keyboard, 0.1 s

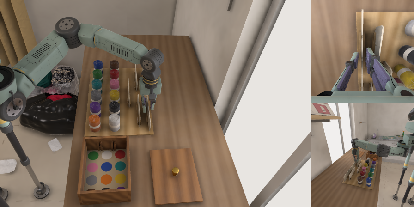R 39 827 777, 0 100 -1, -99 0 -11, 21. Base. Camera 887, 6 72 69, 100 -8 0

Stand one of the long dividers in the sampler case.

> x21
